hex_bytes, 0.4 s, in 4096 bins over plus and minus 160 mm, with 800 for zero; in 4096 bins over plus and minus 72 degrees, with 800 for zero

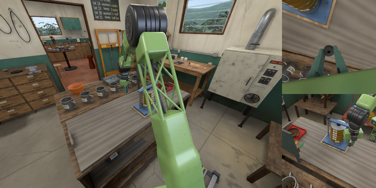R -138 494 789, 0 100 0, -27 0 -96, 27. Base. Head -10 33. Camera 681, 0 55 84, 100 0 0

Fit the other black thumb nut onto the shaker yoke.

9208415197FF80B476FE7800800800800800
